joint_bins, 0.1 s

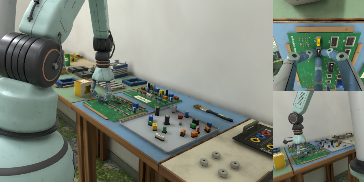R joints -46 32 111 -14 31 78, 289 338 22, -1 -1 -100, 94 -35 0, 16, tips 0 -16 146, 14 8 147, -14 7 146. Torso joints 222. Base. Camera -108 -641 411, 48 82 -31, 87 -49 3

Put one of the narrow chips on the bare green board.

128 127 128 128 129 127 29 128 128 128 128 128 128 128 128 128 128 128 128 128
